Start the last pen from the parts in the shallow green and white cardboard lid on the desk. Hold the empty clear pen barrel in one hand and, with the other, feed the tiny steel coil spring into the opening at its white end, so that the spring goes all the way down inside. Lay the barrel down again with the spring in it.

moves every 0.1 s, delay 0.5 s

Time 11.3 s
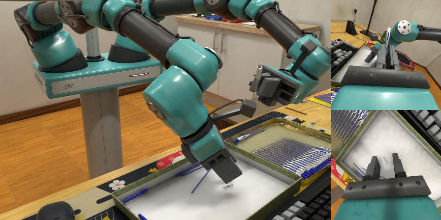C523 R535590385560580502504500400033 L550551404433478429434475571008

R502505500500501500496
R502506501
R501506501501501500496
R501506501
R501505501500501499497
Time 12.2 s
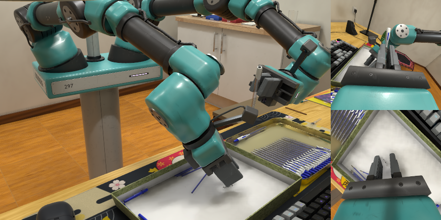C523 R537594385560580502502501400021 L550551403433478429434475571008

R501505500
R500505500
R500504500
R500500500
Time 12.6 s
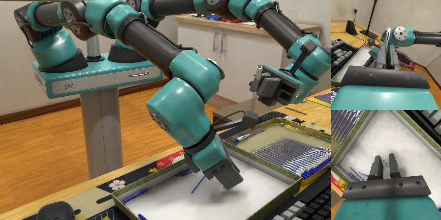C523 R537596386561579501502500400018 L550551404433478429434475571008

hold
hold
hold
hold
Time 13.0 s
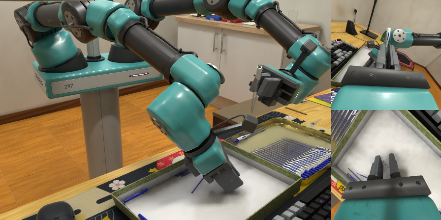C523 R537598386561579501502500400018 L550551404433478429434475571008

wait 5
R500500500500500500496
hold
R500500500500500500496
R500500500500500500496
R500500500500500500497
R500500500500500500497
hold
R500500500500500500497
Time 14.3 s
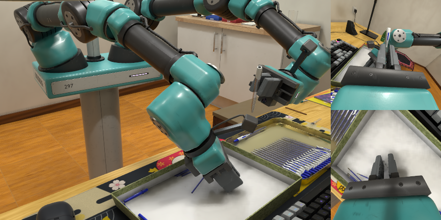C523 R537598386561580501502500400012 L550551404433478429434475571008

hold
hold
R499496500
R498490500
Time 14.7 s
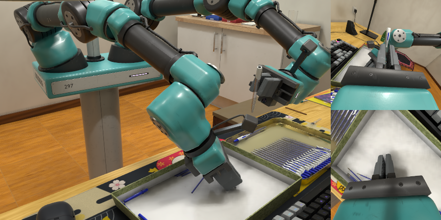C523 R537598386561580501502500400005 L550551404433478429434475571008

R496482499498498500506
R493476499495495501500
R492473498492492501500
R493476498489489501500
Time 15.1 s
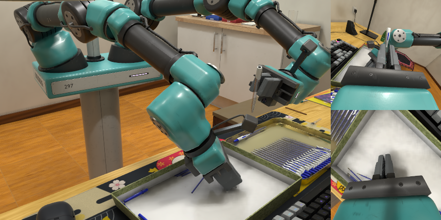C523 R537598386561580501502500400003 L550551404433478429434475571008

R495481498488488501500
R496484498488487500500
R495484498487487500500
R495484498487487501500
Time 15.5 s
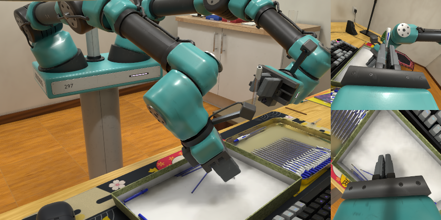C523 R535589385560580500507495400003 L550551404433478429434475571008

R496484498487487501500
R495485498487487501500
R495484498487487500500
R496484498487487500500
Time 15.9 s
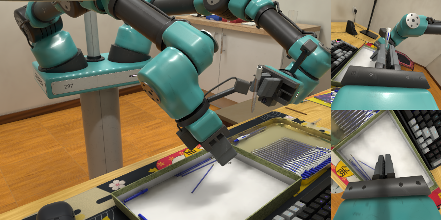C523 R533581384560580497525477406003 L550551404433478429434475571008

R496485498487487501500
R495484498487487501500
R495484497487487500500
R495485498488487501500
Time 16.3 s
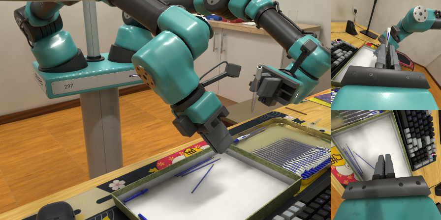C523 R530574384560580493543460419003 L550551404433478429434475571008

R495484498487487501500
R496484498487487500500
R496484497487487500500
R495485498487487501500
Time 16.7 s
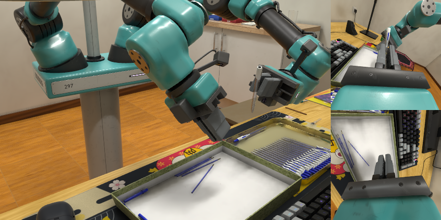C523 R528567383561578489558446439003 L550551404433478429434475571008

R495484498487487501500
R496483498487487501500
R496484498487487500500
R495484498487487500500
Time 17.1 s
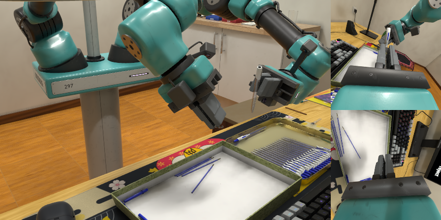C523 R527560382563576486568437464003 L550551404433478429434475571008

R495484497487487501500
R496484498487487501500
R496484498487487500500
R496484498488487500500
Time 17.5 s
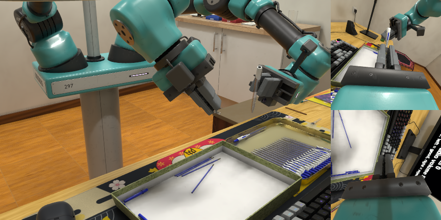C523 R525553381565574484574433492003 L550551404433478429434475571008

R496484498488487501500 L497500498
R495484499487487501500 L493500496
R495484499487487500500 L485500491
R496485498487488500500 L477500486
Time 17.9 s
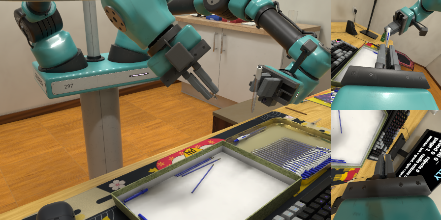C523 R523545380568571483573435520003 L550551404433478429434475571008

R496487498488488501500 L470500482
R497488500489488501500 L465500479
R497493502490490500500 L465500478
R498500504491492500500 L468500481
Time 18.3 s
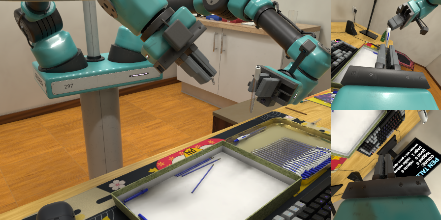C523 R520538379571569483567442546003 L548550402433478429434475571008

R499506505494494500500 L477500486
R501509505 L485499491
R501508504 L492500496
R501505502 L496501498
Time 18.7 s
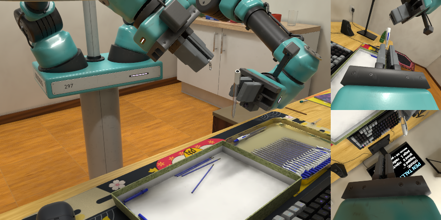C523 R519533379573566484557453567003 L534550394433478429434475571008

R500502501 L498501499
hold
hold
L500500500
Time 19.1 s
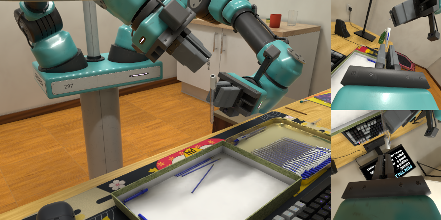C523 R519536381574565484552458574003 L525550389433478429434475571008

hold
hold
R500502502
R500504503
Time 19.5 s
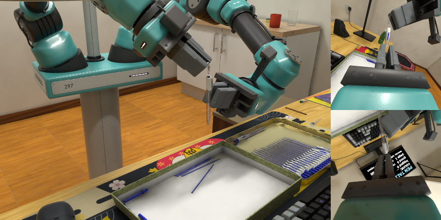C523 R519536381574565484552458574003 L524551388433478429434475571008

R500503503
R500502501
hold
R500501500
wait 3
